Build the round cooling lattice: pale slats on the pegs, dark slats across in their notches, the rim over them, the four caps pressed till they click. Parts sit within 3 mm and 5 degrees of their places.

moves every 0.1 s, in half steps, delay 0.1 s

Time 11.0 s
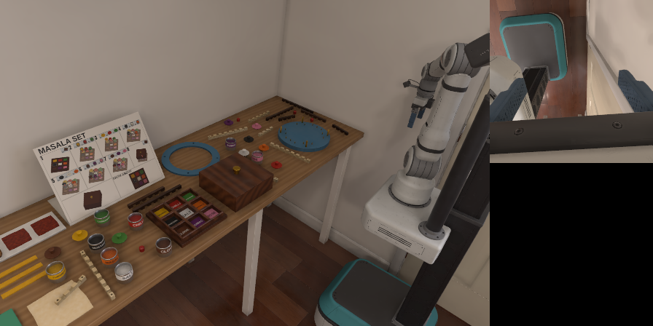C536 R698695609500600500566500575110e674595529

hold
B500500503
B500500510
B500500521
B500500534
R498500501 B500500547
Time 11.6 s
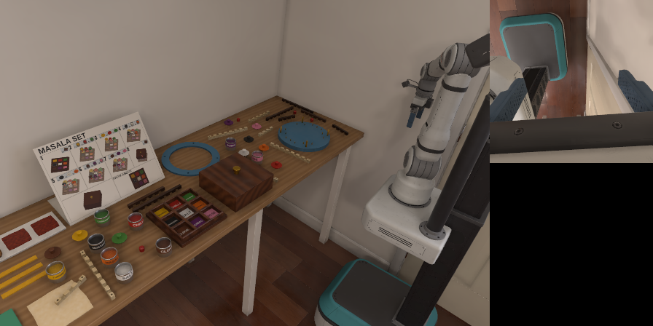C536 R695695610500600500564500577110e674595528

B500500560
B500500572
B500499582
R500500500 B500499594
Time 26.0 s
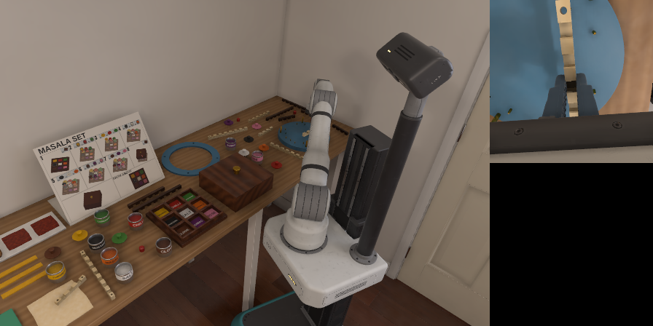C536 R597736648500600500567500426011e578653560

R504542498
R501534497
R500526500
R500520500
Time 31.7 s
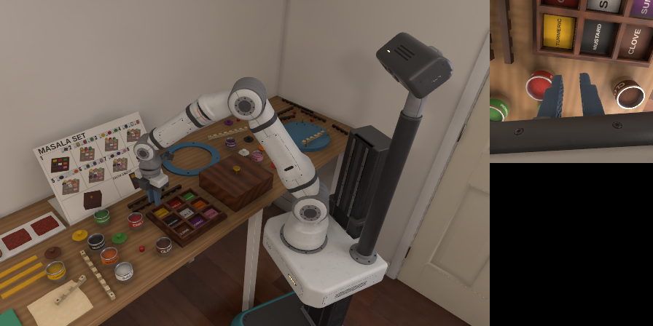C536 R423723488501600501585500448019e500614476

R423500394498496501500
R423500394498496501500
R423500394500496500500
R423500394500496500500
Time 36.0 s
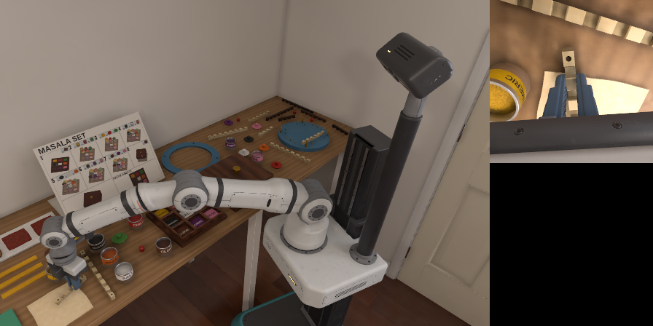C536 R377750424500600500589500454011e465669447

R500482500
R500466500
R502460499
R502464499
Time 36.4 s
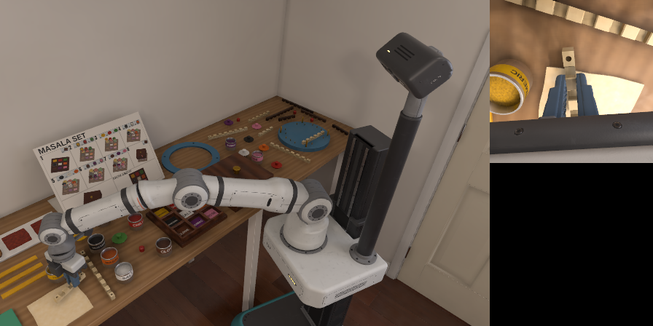C536 R377745424500600500589500454011e466666447

R500478500
R500490500
hold
hold
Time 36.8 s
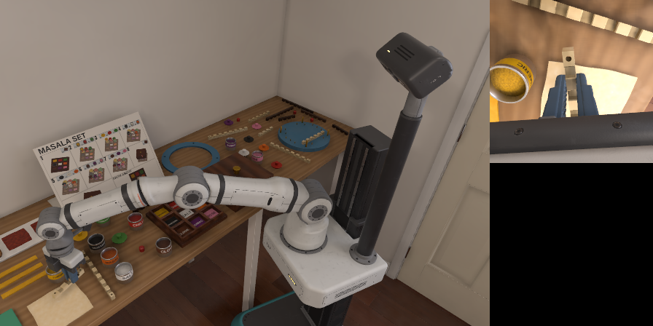C536 R377742424500600500589500454011e466665447

R500484500
R501464502
R507430506
R517408514
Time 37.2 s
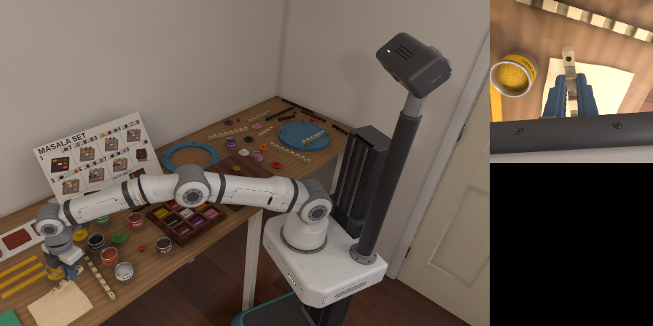C536 R377734424500600500589500454011e467662447

R537400536500502500500
R560412557
R579440577500504500500
R592470587
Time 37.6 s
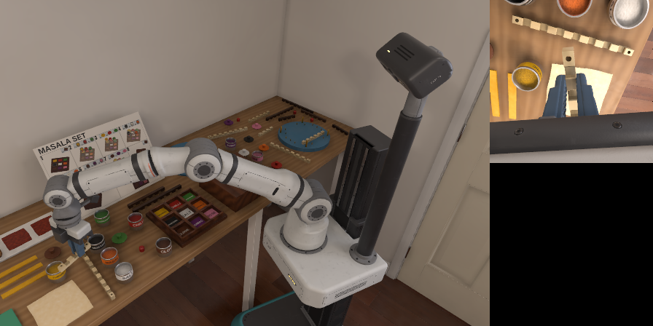C536 R388717435499600500588501452011e478638454

R596490591501504497500
R597496593501504497500
R597500593
R597500593500504500500
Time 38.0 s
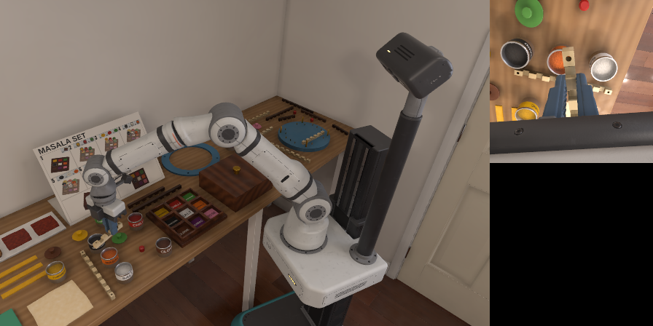C536 R408715454500600500587500450011e494619464

R597500593
R596500591501504497500
R594500592501504497500
R594500592502504499500
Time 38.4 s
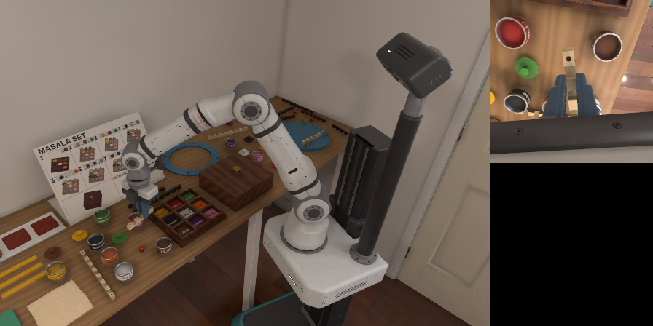C536 R428715473500600500585500448011e509608472

R595500594502506499500
R594500592
R594500592501504497500
R594500592502506499500
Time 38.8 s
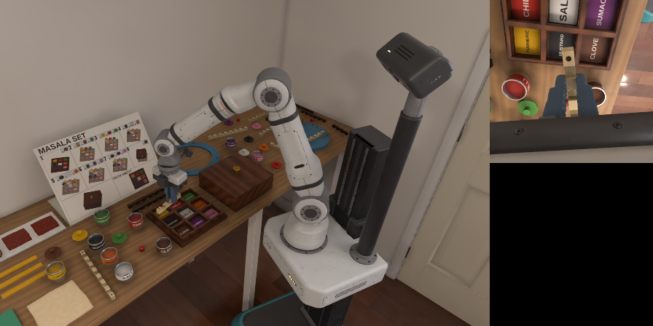C536 R448715493500600500584500445011e523602478

R594500592502506499500
R594500592502504499500
R593500593499504498500
R593500593499506498500
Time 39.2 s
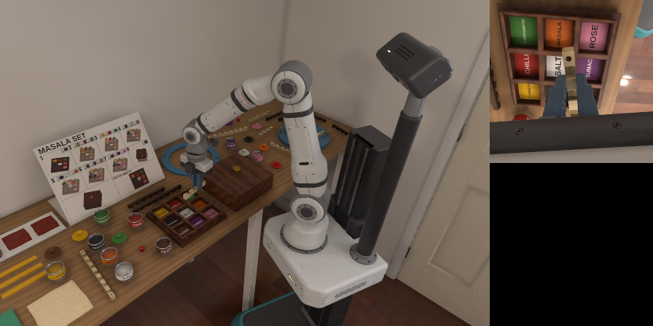C536 R468715512500600499582500442011e536599481

R593500593502506499500
R593498593504504498500
R593498595502504499500
R593500595501506497500
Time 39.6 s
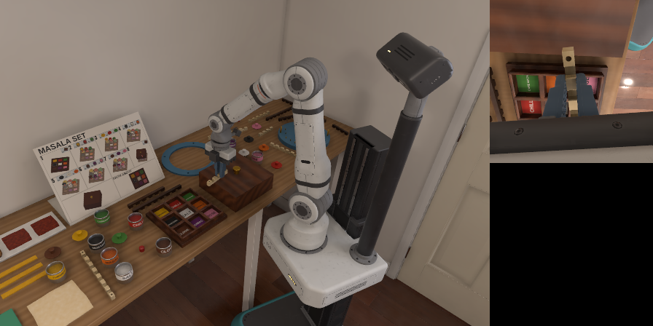C536 R488715531499600500579500439011e544597483

R593500595501506497500
R593498595501506497500
R593498595502504499500
R594498597502504499500
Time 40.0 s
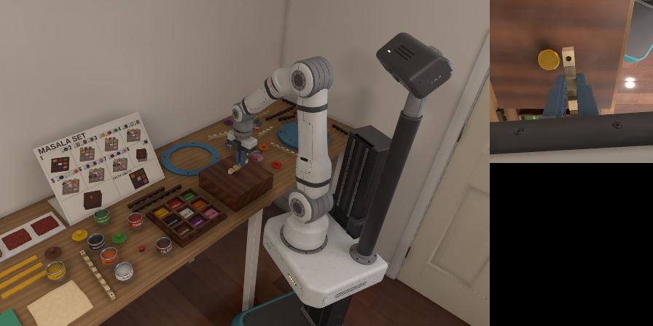C536 R508715550499600499577500436011e548597488

R594500597501504497500
R592498597501506497500
R592500597501506497500
R594498597502504499500
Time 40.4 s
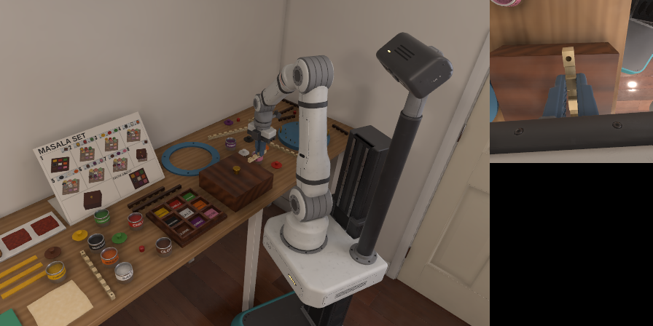C536 R528715569500600499574500433011e550599498

R594498597502504499500
R594498597502504499500
R595500598501506497500
R595500598
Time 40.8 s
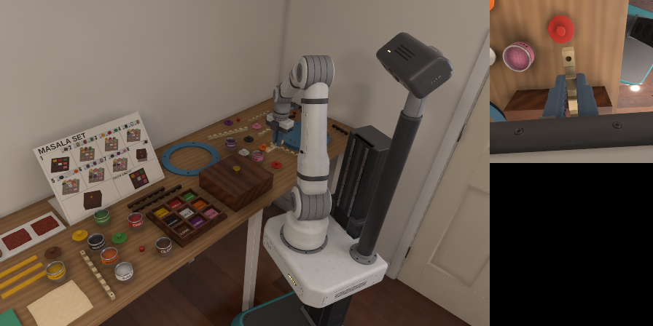C536 R547715588499600500572500431011e555604511

R595500598501504497500
R595498598502504499500
R597498598502504499500
R596500596502504499500
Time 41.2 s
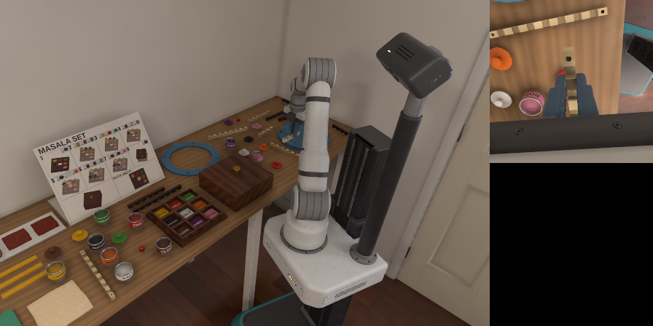C536 R567715608500600500570500429011e562611525

R596500596
R594500597500504500500
R594504597
R593514595501504497500
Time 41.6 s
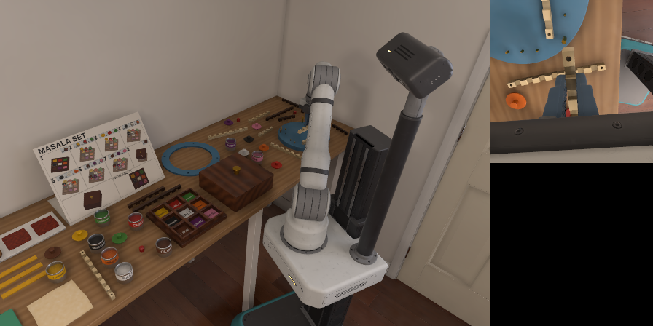C536 R587715627499600500568500427011e572624540

R588534588
R578556580502502499500
R555570557
R532574534502502499500
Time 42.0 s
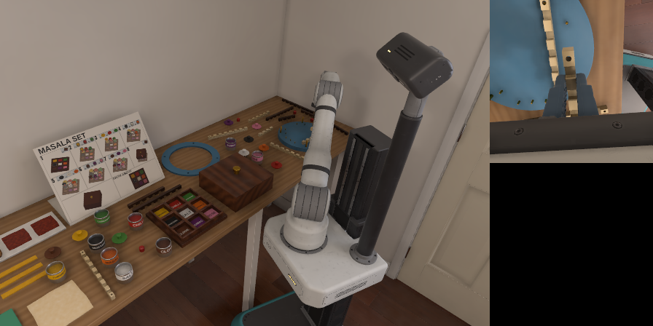C536 R604725643500600500567500426011e581644554

R511556515
R503538507
R501518502
R500506500
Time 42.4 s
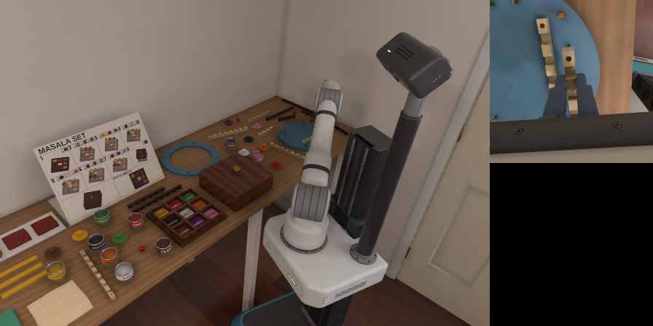C536 R605734645500600500567500425011e582650557

hold
hold
R500512500
R498526501
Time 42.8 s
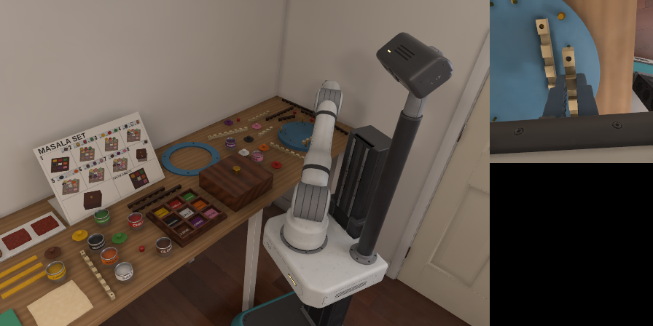C536 R605735645500600500567500425011e582650557

R498534501
R498534501
R500530500500502500500
R500522500
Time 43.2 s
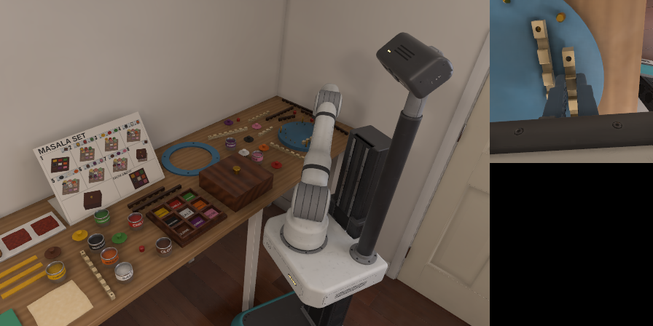C536 R605742645500600500566500425011e582653559

R500516500
R500516500
hold
R500504500
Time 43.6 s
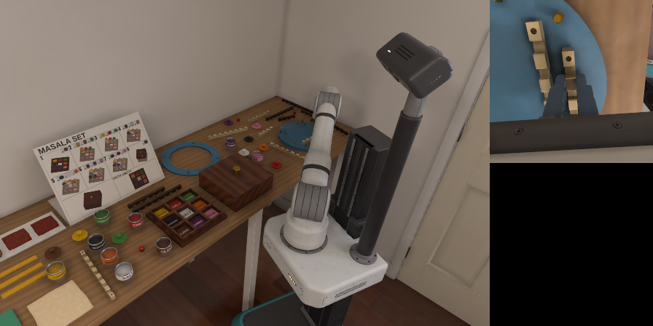C536 R605745645500600500566500425011e582654559

hold
hold
R500502500500500500510
R500502500500500500508
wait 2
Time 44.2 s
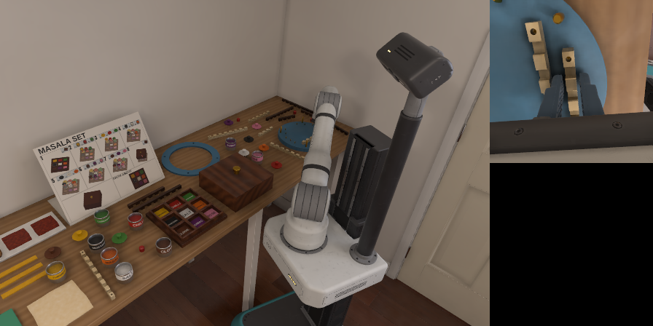C536 R605745645500600500566500425021e582654559

hold
hold
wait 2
R500484500
R499464498
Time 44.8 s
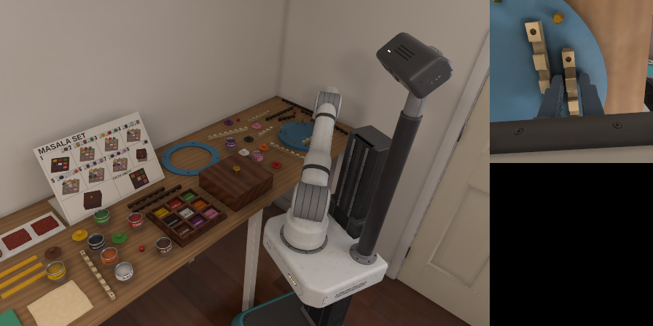C536 R605744645500600500566500425019e582654559

R492432492500498500500
R478410485
R448412466500494500500
R419432444500490500500
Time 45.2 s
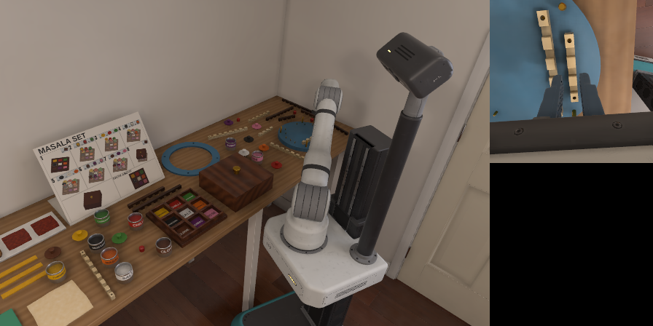C536 R600728641500600501568500426019e579642554

R398460431500488500500
R391482425498486501500
R389496426498484501500
R389500426498484501500
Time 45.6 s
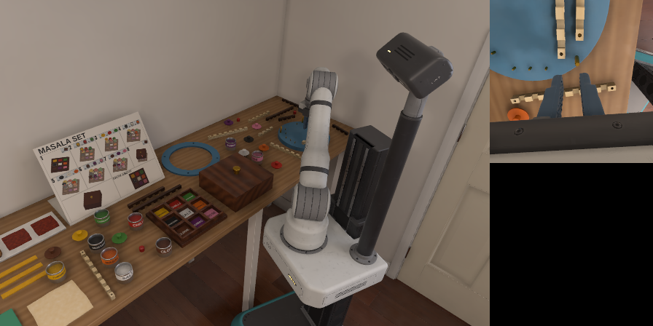C536 R578723627500600501575500433019e568625541

R389500424500484500500
R390500423500482500500
R390500423498480501500
R391500425498480501500
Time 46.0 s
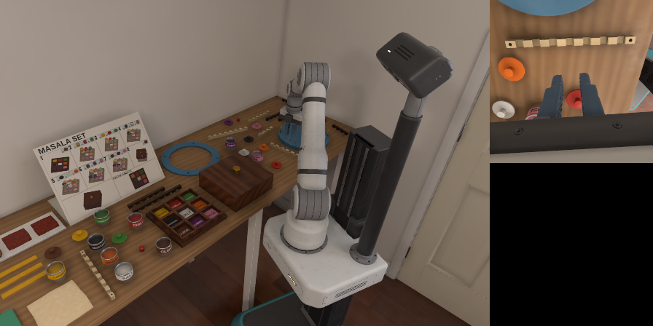C536 R555723611501600501583500444019e557615530

R389500426498480501500
R389500426498480501500
R389500426498478501500
R389500426500478500500
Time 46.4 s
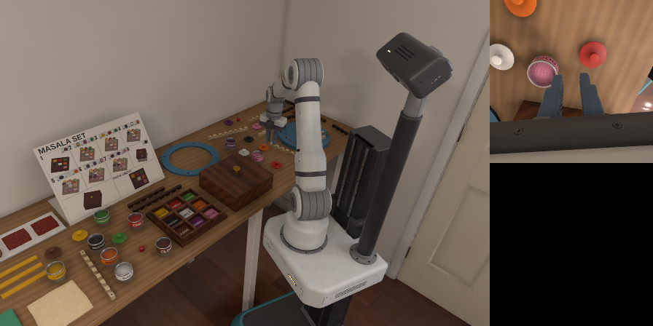C536 R532723596501600500590499457019e548609521

R389500426500478500500
R389500426499476503500
R391500425499476503500
R393500424498476501500
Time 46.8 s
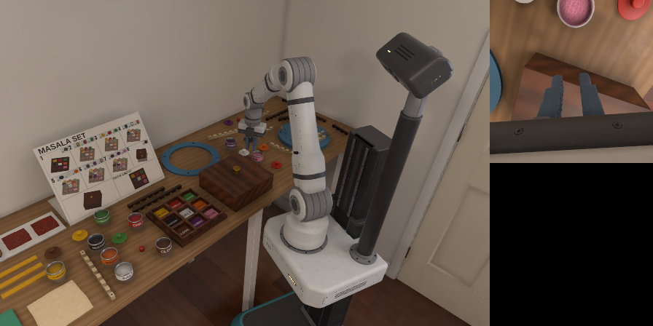C536 R509723580501600501596500473019e540606512

R394500422498476501500
R393500420498476501500
R398500416499476503500
R401500412501476502500
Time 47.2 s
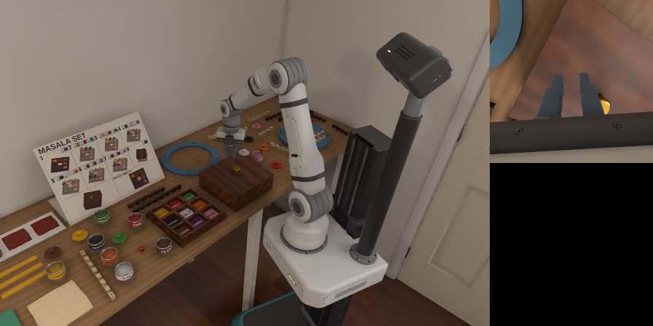C536 R487723563501600500599499490019e532605505

R404500409500476500500
R405500406498474501500
R409500405498474501500
R411498401498476501500
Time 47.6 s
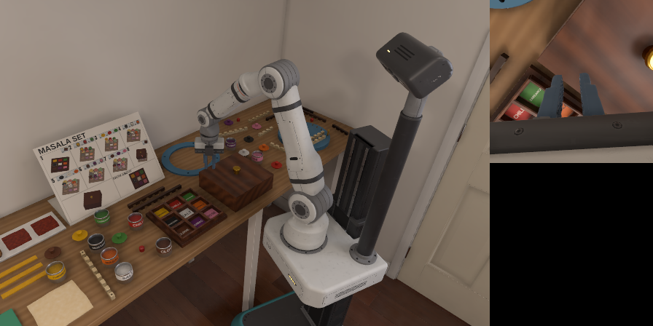C536 R467723543501600501600499508019e525605497

R412498398498476501500
R416500397499476503500
R418502396499476503500
R417500394498478501500
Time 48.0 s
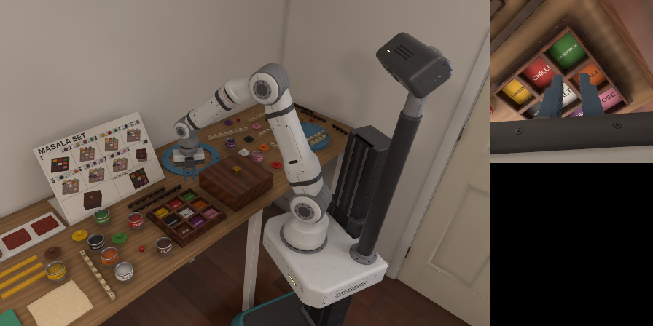C536 R450723521500600501597500525019e517606490

R415500395498478501500
R417500394498478501500
R418498396498478501500
R417498394498480501500
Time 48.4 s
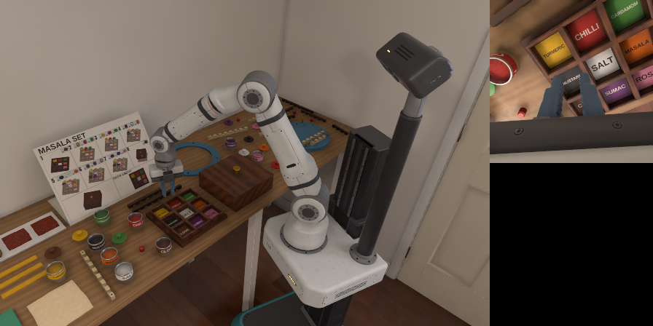C536 R433723499501600500592499540019e508610482

R415500395498480501500
R417500394500480500500
R417500394500482500500
R419500393498482501500
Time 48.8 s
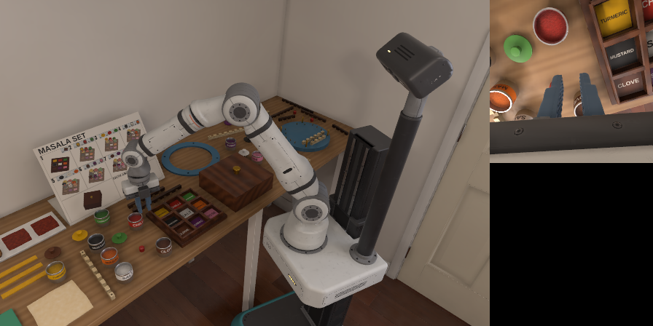C536 R416723477501600501585499552019e497617473

R420500395498484501500
R420500395499484503500
R420504395499486503500
R421510399498488501500
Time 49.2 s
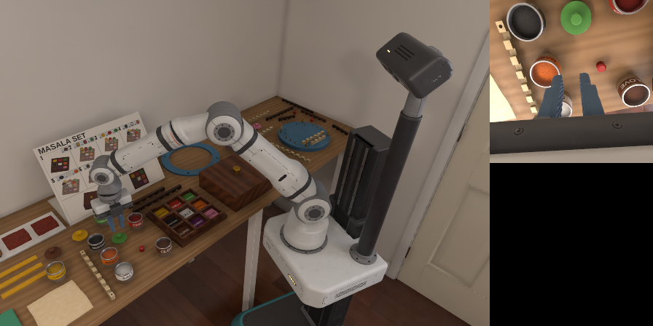C536 R399723455500600501579500562019e485628463

R432518414498490501500
R447526434498492501500
R469526459
R485524480501498502500
